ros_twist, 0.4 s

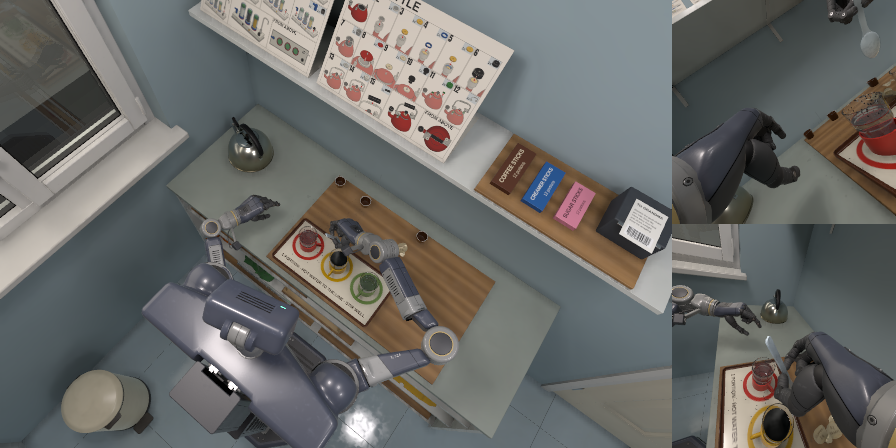R 464 73 1065, -28 38 -88, 58 80 16, 0, tips 17 36 106, 19 56 108, 6 45 63, -10 43 56, -22 42 51. L 455 342 953, 66 -24 -71, -66 24 -71, 32, tips 15 -14 125, 15 -79 126, 6 -44 74, -10 -40 66, -22 -39 60. Base. Camera -5 -210 2347, 37 22 -91, 60 -80 5

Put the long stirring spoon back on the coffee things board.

right_twist: {linear: {x: -0.003, y: -0.271, z: 0.000}, angular: {x: -0.38, y: -0.88, z: 0.37}}
right_gripper: {position: 0.000}
right_thumb: {thumb_x: 0.001, thumb_y: 0.006, thumb_z: -0.004}
right_index: {index_x: 0.001, index_y: -0.005, index_z: -0.005}
right_middle: {middle_x: 0.000, middle_y: 0.000, middle_z: 0.000}
right_ring: {ring_x: 0.000, ring_y: 0.000, ring_z: 0.000}
right_little: {little_x: 0.000, little_y: 0.000, little_z: 0.000}
left_twist: {linear: {x: 0.000, y: 0.000, z: 0.000}, angular: {x: 0.00, y: 0.00, z: 0.00}}
left_gripper: {position: 0.032}
left_thumb: {thumb_x: 0.000, thumb_y: 0.000, thumb_z: 0.000}
left_index: {index_x: 0.000, index_y: 0.000, index_z: 0.000}
left_middle: {middle_x: 0.000, middle_y: 0.000, middle_z: 0.000}
left_ring: {ring_x: 0.000, ring_y: 0.000, ring_z: 0.000}
left_little: {little_x: 0.000, little_y: 0.000, little_z: 0.000}
cmd_vel: {linear: {x: 0.000, y: 0.000}, angular: {z: 0.000}}
